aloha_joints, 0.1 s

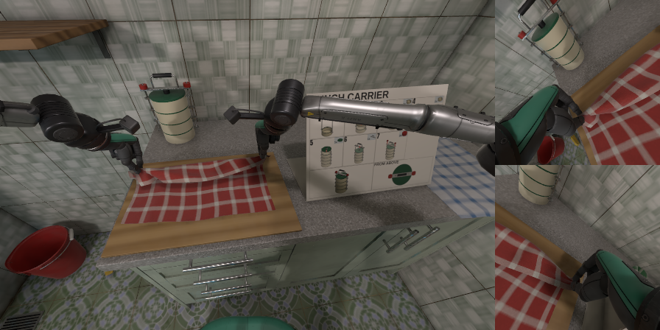R joints 96 36 -93 105 -120 72 -113, 521 -43 1019, -4 0 -100, 99 14 -4, 0, tips 15 40 123, 17 54 124, 7 45 63, -10 43 56, -22 42 51. L joints -22 127 9 118 82 -35 59, 473 311 1004, -10 -2 -99, -99 -8 11, 0, tips 16 -40 123, 16 -54 124, 6 -45 63, -10 -43 56, -22 -42 51. Torso joints 303. Base. Head 0 40. Camera 114 0 1363, 72 0 -69, 0 -100 0
[-0.386, 2.222, 0.156, 2.051, 1.439, -0.619, 1.033, 0.00, 0.016, -0.040, 0.123, 0.016, -0.054, 0.124, 0.006, -0.045, 0.063, -0.010, -0.043, 0.056, -0.022, -0.042, 0.051, 1.673, 0.625, -1.631, 1.834, -2.103, 1.249, -1.966, 0.00, 0.015, 0.040, 0.123, 0.017, 0.054, 0.124, 0.007, 0.045, 0.063, -0.010, 0.043, 0.056, -0.022, 0.042, 0.051, 0.303, 0.000, 0.000, 0.000, 0.001, 0.699]

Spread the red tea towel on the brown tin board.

[-0.343, 2.204, 0.121, 2.101, 1.447, -0.649, 1.027, 0.00, 0.020, -0.074, 0.104, 0.024, -0.021, 0.104, 0.006, -0.045, 0.063, -0.010, -0.043, 0.056, -0.021, -0.041, 0.051, 1.665, 0.652, -1.640, 1.908, -2.105, 1.278, -1.928, 0.00, 0.020, 0.073, 0.105, 0.024, 0.022, 0.105, 0.007, 0.045, 0.063, -0.010, 0.043, 0.055, -0.021, 0.042, 0.051, 0.303, 0.000, 0.000, 0.000, 0.002, 0.700]
